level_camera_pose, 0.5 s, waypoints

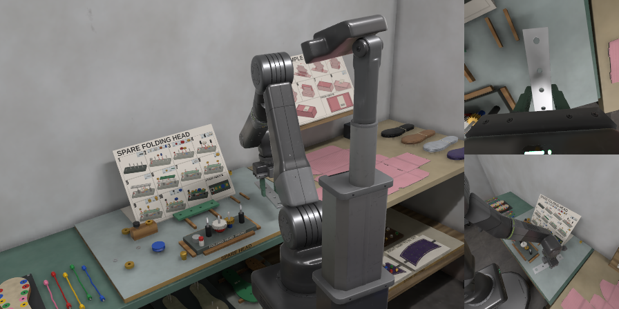R 85 805 1515, 0 100 0, 95 0 31, 40. Base. Camera 1699, -3 39 92, 100 7 0
R521701629500600500595500531040 B500500500

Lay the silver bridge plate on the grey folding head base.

R502687612500600500597500476000
